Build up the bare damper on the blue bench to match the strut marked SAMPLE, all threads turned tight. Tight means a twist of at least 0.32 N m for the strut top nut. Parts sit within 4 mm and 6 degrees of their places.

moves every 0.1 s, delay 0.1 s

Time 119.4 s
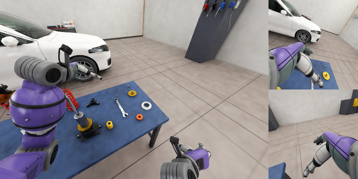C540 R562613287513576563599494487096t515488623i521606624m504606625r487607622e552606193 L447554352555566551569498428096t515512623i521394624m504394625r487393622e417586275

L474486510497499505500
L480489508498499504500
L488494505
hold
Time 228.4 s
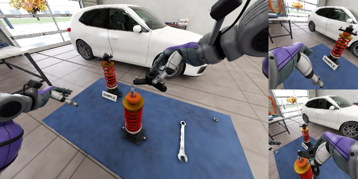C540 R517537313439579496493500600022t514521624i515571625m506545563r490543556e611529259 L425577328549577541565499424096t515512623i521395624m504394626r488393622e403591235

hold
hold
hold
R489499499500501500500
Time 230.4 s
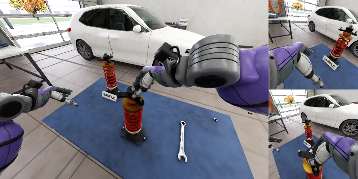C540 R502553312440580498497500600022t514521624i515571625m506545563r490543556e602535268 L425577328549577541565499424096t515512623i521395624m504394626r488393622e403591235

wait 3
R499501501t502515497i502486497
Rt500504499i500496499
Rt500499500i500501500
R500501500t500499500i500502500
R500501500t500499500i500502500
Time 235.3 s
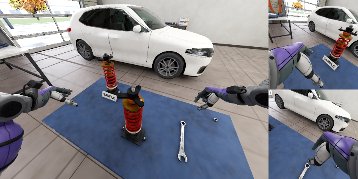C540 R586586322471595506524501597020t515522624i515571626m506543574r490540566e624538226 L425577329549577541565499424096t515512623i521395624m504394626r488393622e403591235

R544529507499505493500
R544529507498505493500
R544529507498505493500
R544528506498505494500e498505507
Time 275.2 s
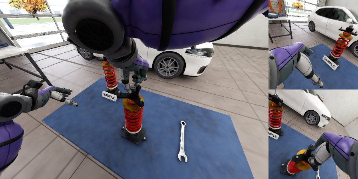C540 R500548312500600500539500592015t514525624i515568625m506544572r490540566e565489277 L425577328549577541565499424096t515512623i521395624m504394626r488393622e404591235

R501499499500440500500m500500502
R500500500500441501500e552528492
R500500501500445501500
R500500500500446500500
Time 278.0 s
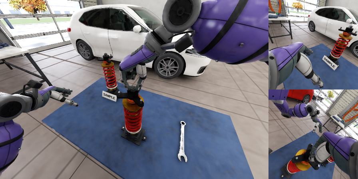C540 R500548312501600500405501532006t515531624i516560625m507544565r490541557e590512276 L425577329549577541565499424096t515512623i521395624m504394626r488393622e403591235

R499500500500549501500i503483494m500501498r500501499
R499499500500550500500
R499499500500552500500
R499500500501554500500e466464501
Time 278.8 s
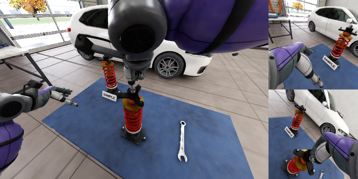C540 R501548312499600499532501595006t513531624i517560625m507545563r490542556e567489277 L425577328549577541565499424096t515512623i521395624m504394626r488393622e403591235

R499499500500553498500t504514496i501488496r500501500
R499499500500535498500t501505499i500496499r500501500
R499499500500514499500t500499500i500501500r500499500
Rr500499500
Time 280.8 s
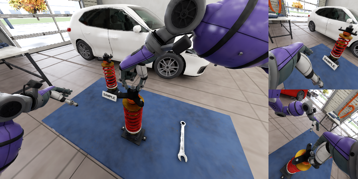C540 R500548312500600501400500501016t515525624i515569626m506543574r490540566e585523281 L425577328549577541565499424096t515512623i521395624m504394626r488393622e403591235

R499500499499440500500t500505500i500494500
R499500499499447500500t500505500i500493500
R499500499500469500500t500504500i500493500e473498509
Rt500500499i500496499
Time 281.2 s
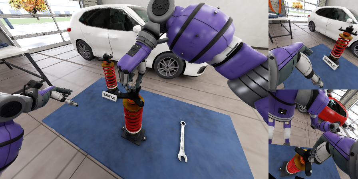C540 R500548312499600500424499436009t515529625i515563626m506543574r490540566e570526288 L425577328549577541565499424096t515512623i521395624m504394626r488393622e404591235

Rt500506498i501492497m500500499r500500499
Rt501512496i502487495m500500497r500500497
Rt502512497i502489496
R500499500500507499500t502507499i501493498m500500497r500500497
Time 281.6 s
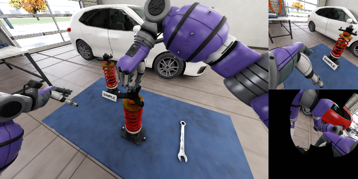C540 R500548312499600500424500435007t514530624i515561625m506544572r490540563e570525288 L425577328549577541565499424096t515512623i521395624m504394626r488393622e404591235

R501499501500530499500m500500497r500500497
R501500501500550500500m500500497e543496483
R501500500500558501500t501509498i501492498m500500497r500500497
R501500500500558501500t501510497i502490497m500500497r500501497
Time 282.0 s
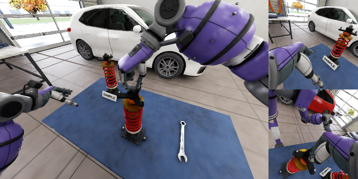C540 R500548312501600500400501491007t515530624i515561625m506544569r490540560e583523282 L425577329549577541565499424096t515512623i521395624m504394626r488393622e404591235

R500500500500556501500t502511497i502488496m500500497
R500500499500554501500t502513496i502486495m500500497r500501498e514472486
R499500499500553501500t502515495i502485494m500500497r500501498
R499499499500552501500t503516495i503484494m500500497
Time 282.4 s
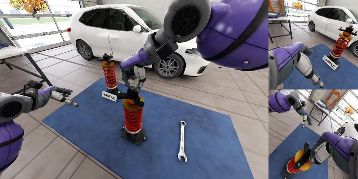C540 R500548312501600499425501566007t514531624i516560625m506544565r490542557e590513276 L425577329549577541565499424096t515512623i521395624m504394626r488393622e403591235

R499499499501553500500m500501498r500501499
R499499500501557500500r500501499e466467507
R498499500501560500500
R498499500501560500500e447473510
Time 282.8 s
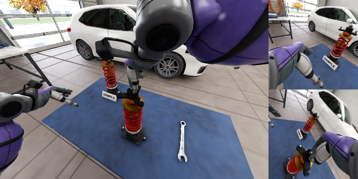C540 R501548312499600499497501600007t513531624i517560625m506545563r490543555e577500279 L425577328549577541565499424096t515512623i521395624m504394626r488393622e403591235

R499499500500561499500
R499500500500560499500t505515495i501486495e443477502
R498499500501547499500t502507498i500493498
R498499500501524499500t500499500i500501500
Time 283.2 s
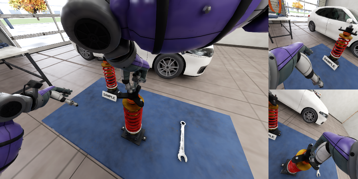C540 R501548312499600500571500570007t513531624i516561625m506545563r490543555e556492281 L425577328549577541565499424096t515512623i521395624m504394626r488393622e404591235

hold
Rt501498500i501501500
Rt501498500i501501500
Rt500497500i500503500
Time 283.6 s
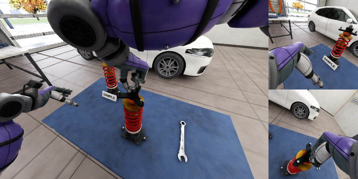C540 R500548312500600500575500566010t513529624i517563625m506545563r490543555e554492281 L425577328549577541565499424096t515512623i521395624m504394626r488393622e403591235

Rt500497500
Rt500498500i499503500m500500501r500500501
Rt501499500i499503500m500499505r500499505
Rt502499501m500500506
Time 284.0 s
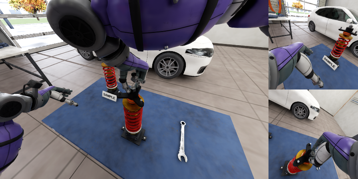C540 R500548312500600500575500566014t513526624i516566625m506545565r490543557e554492281 L425577328549577541565499424096t515512623i521395624m504394626r488393622e403591235

Rm500500506r500499505
Ri499501500m500500502r500499505
Rm500500502r500499505
Rm500500502r500499504
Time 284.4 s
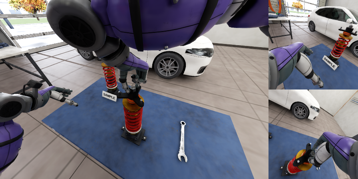C540 R500548312500600500575500566016t515525625i515568625m506544570r490541564e554492281 L425577328549577541565499424096t515512623i521395624m504394626r488393622e403591235

hold
R500500500500488500500m500500502e509498498
R500500500500466500500m500500502
R500500500500450500500e545505494
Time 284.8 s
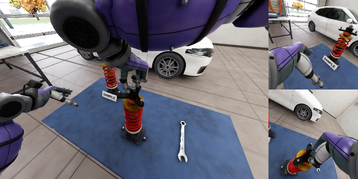C540 R500548312500600500559500581016t515525625i515569625m506544572r490540566e560492280 L425577329549577541565499424096t515512623i521395624m504394626r488393622e404591235

R501500500500444500500m500500502
R500499500500444500500e552518491
R500500500500443501500
R500500500500443501500
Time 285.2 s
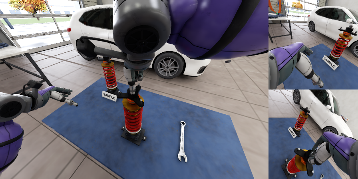C540 R500548312501600500479500598016t515525625i515569625m506544574r490540566e581499277 L425577328549577541565499424096t515512623i521395624m504394626r488393622e404591235

R500500500500446501500e533529493
R500500500500447501500t500506500i500495500
R500500500500448501500
R500500501499454501500t500506500i500495500
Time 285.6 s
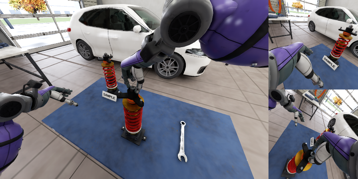C540 R500548312501600501416500554011t515528625i515565626m506544574r490540566e591512276 L425577329549577541565499424096t515512623i521395624m504394626r488393622e403591235

R499500501499473501500t500500499i500495500
Rt500500499i501495500
Ri501494500
Rt500503499i500498499
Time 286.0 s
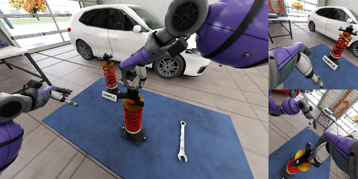C540 R500548312500600500406500533010t515527624i516561626m506544574r490540566e590516277 L425577328549577541565499424096t515512623i521395624m504394626r488393622e404591235

Rt501511498i501493497m500499498r500500499
R500500500500500500500t502517496i502487495m500500497r500500497
Rt503519494i503484494
R500499500500506500500t503518495m500500497r500500497
R500500500500525500500m500500497r500500497
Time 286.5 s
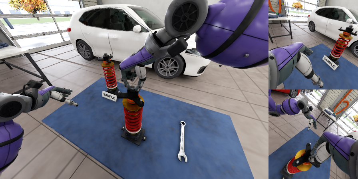C540 R500548312500600500406500534007t515530624i516559625m506544571r490540563e590516277 L425577328549577541565499424096t515512623i521395624m504394626r488393622e403591235

R500500500500542500500m500500497e499471492
R499499499500550500500m500500497r500500497
R499500500500551500500
R499500500500553500500m500500497r500501497
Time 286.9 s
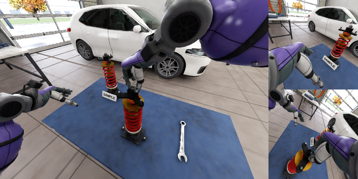C540 R500548312500600499443501582007t514530624i516560625m507544568r490540560e587503275 L425577329549577541565499424096t515512623i521395624m504394626r488393622e403591235

R499499500500557500500e457469508
R499499500501552499500m500500497r500501498
R499499500501542499500
R499499500500534499500t505517495m500501498r500501499e466487504
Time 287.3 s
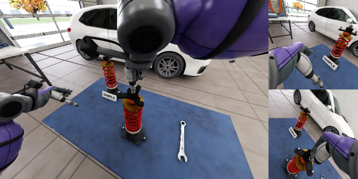C540 R501548312500600500516500599007t514530624i516560625m507544565r490542557e570494279 L425577329549577541565499424096t515512623i521395624m504394626r488393622e404591235

R499499500500531500500
R498499500500524499500
R498499500500512499500
hold
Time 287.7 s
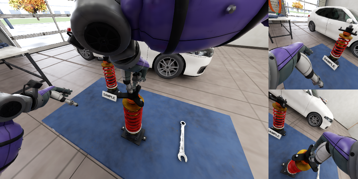C540 R501548312500600500553500585007t513530624i516560625m507545563r490542556e561491280 L425577328549577541565499424096t515512623i521395624m504394626r488393622e403591235

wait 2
Rt505511497i501490497
Rt501503499i500498499
Rt500499500i500501500
Rt500499500i500501500
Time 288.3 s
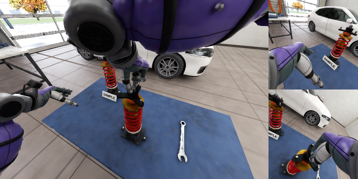C540 R500548312500600501553500585009t512529624i516561625m507545563r490542556e561491280 L425577328549577541565499424096t515512623i521395624m504394626r488393622e403591235

Rt501498500i500501500
Rt501498500i500502500
Rt502494500i500507500m500500502r500499502
Rt501496500i499507500m500499506r500499505
Rt502497500m500498508r500499505
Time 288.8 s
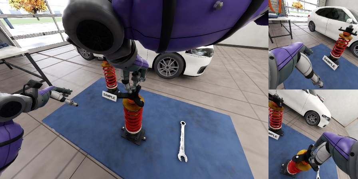C540 R500548312500600500553500585016t513525624i516566625m507545564r490542557e561491280 L425577328549577541565499424096t515512623i521395624m504394626r488393622e403591235

Rm500499507r500499506
Rt501500500m500500502r500499505
Rm500500502
Rm499500502
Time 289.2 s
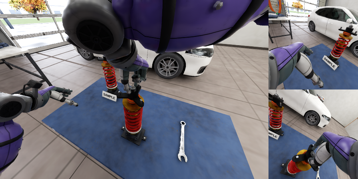C540 R500548312500600500553500585018t515523624i515570625m507544571r490540565e561491280 L425577328549577541565499424096t515512623i521395624m504394626r488393622e403591235

Rr500500501
Rm500500502
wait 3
R500494500
R500486500
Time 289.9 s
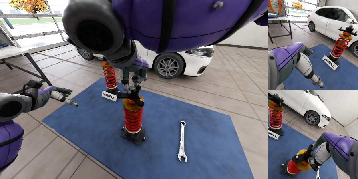C540 R500548312500600500553500585018t515524624i515570625m507543574r490540566e561490279 L425577328549577541565499424096t515512623i521395624m504394626r488393622e403591235

R500480500
R500479500
R500482500
R500486500
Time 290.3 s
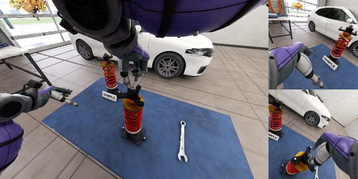C540 R500540312500600500553500585018t515524624i515570625m507543574r490540566e561487277 L425577328549577541565499424096t515512623i521395624m504394626r488393622e403591235

R500492500
hold
hold
hold
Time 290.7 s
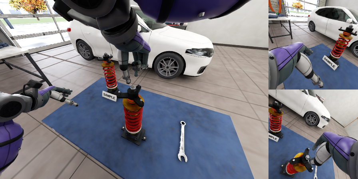C540 R500537312500600500553500585018t515523624i515570626m507543574r490540566e561487277 L425577328549577541565499424096t515512623i521395624m504394626r488393622e403591235

hold
Rt500498501i499503501
Rt500489502i499513502
Rt500477501i499525500
Rt500470499i500529498
Rt501475497i501522496
hold
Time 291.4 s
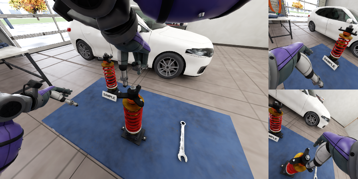C540 R500537312500600500553500585059t515497625i514599626m507543574r490540566e561487277 L425577328549577541565499424096t515512623i521395624m504394626r488393622e403591235

hold
hold
hold
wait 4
R508505499500496500500t500502501i500493502e511499497
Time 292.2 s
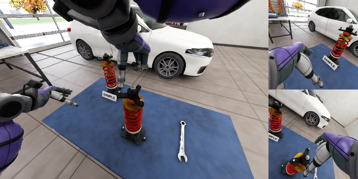C540 R500537312500600500553500585071t515488623i515605623m507543574r490540566e561487277 L425577328549577541565499424096t515512623i521395624m504394626r488393622e403591235

R518511497500492500500t500507501i500485502
R528516496500488500500t500511501i500482496
R533519495501484500500t500513501i500487492
R535522495501483500500i500489485
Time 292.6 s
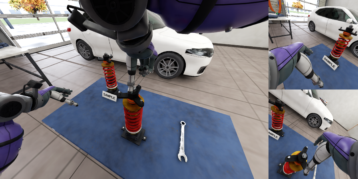C540 R509542311500600501541499591055t515496624i515587623m507543574r490540566e576490274 L425577328549577541565499424096t515512623i521395624m504394626r488393622e404591235

R535524495500482500500i501490487
R535526495500482500500t499501497i501490491
R533527495500482500500t499505493i501490497e548525476
R531528495500483500500t500510485i501494499
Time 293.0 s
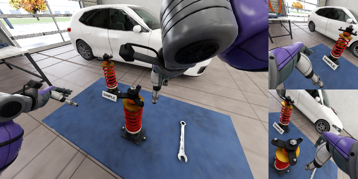C540 R524553309500600502515498599040t515504624i516574608m507543574r490540566e597501266 L425577328549577541565499424096t515512623i521395624m504394626r488393622e404591235

R529529495501483500500t501511484
R529531495501482500500t501510488i500499500
R527531495501483500500t501510494
R526534495500483500500t500505499
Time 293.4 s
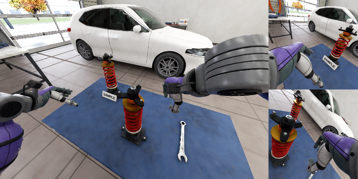C540 R536566306500600503488497599024t516518607i517569607m507543574r490540566e613515253 L425577328549577541565499424096t515512623i521395624m504394626r488393622e404591235

R524535496500482501500t500501500i501496499m500500499r500500499e523525465
R523536497501482501500i500499500m499500500r499500500e519521466
R522537497501482501500t501503499i500501500r500500501
R520538497500483500500i500499500m500500499r500500499
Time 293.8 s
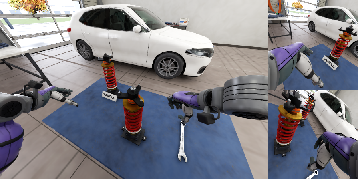C540 R546581305498600503463496593020t516521607i517567607m506543574r490540566e621525239 L425577329549577541565499424096t515512623i521395624m504394626r488393622e404591235

R520538497500483500500t501502500i500501500m501500500r501500500
R520539497501482500500t500501500i500499500
R520539497501482501500i500501500m500500501r500500501
R520539497501482501500t500501500
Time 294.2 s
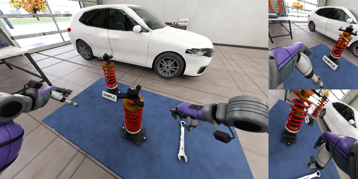C540 R555598303497600503440496580016t517524606i517568607m507543574r491540566e623531232 L425577329549577541565499424096t515512623i521395624m504394626r488393622e404591235

R519538497501483500500i500501500
R519539497501482500500
R520539497501482500500
R520538498501483500500
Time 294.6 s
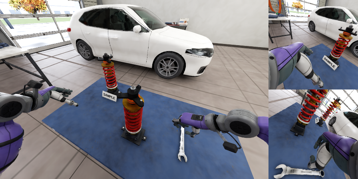C540 R563615302495600503421494561016t517525606i517569607m506543574r490540566e623536233 L425577329549577541565499424096t515512623i521395624m504394626r488393622e404591235

R517535498501483500500
R512526498501487500500e496514508
R509517498501492500500e497508506
R505508499500495500500
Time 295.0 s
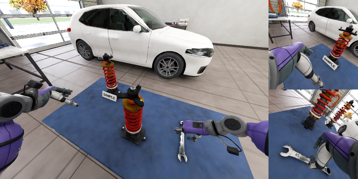C540 R570628301494600503410494544016t517525606i517569607m506543574r490540566e621542236 L425577328549577541565499424096t515512623i521395624m504394626r488393622e403591235

R501503500
hold
hold
hold
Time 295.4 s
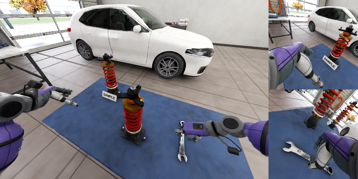C540 R571629301494600502409494541016t517525606i517569607m506543574r490540566e621542236 L425577329549577541565499424096t515512623i521395624m504394626r488393622e404591235

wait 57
R500507499
R500513499500499500500
R500516500500498500500
R500517500
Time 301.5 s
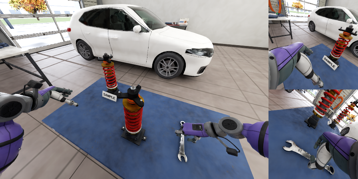C540 R571633301494600502409494540016t517525606i517569607m506543574r490540566e620545238 L425577329549577541565499424096t515512623i521395624m504394626r488393622e404591235

R500516499
R500514500
R501513500
R500511500
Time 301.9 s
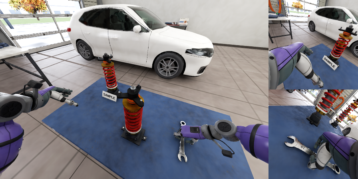C540 R571639301494600502408494539016t517525606i517569607m506543574r490540566e618549239 L425577329549577541565499424096t515512623i521395624m504394626r488393622e404591235

R500507500
R500504499500499500500t500502501i500498500
Rt500504501i500495500
R499503500
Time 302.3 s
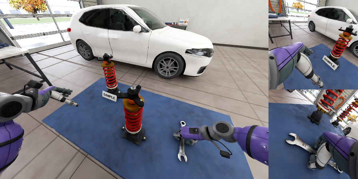C540 R571641301494600502408494539014t517526605i517568607m506543574r490540566e618550239 L425577329549577541565499424096t515512623i521395624m504394626r488393622e404591235

R499503500500500500500i500495500
Ri500495500
Rt500502501
Rt501502501i500501500
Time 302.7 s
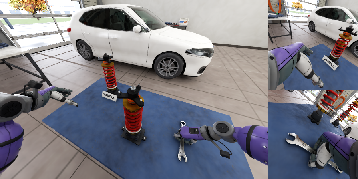C540 R571641301495600502408494539008t517529605i518562608m506543574r490540566e618549239 L425577329549577541565499424096t515512623i521395624m504394626r488393622e404591235

Rt500500501i500499500
Rt501502500i501496499m500500498r500500498
Rt500504499i501492497m500500497r500500497
Rt500505499m500500497
Rt500506499i501492497m500500497r500500497
Rm500500497r500500497
Rm500500497
